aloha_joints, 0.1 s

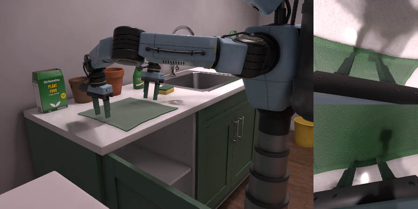R joints 86 -4 -90 40 -82 77 -48, 570 52 944, -1 24 -97, 100 2 0, 54. L joints 101 41 -118 66 109 -73 -69, 559 348 943, 1 -5 -100, 100 3 0, 54. Torso joints 288. Camera -272 924 1277, 65 -70 -30, -74 -67 -3
[1.765, 0.724, -2.067, 1.155, 1.909, -1.278, -1.198, 0.49, 1.498, -0.077, -1.574, 0.695, -1.437, 1.352, -0.840, 0.49, 0.288]

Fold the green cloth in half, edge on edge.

[1.727, 0.717, -2.062, 1.150, 1.895, -1.246, -1.193, 0.49, 1.471, -0.087, -1.584, 0.673, -1.449, 1.326, -0.863, 0.49, 0.288]
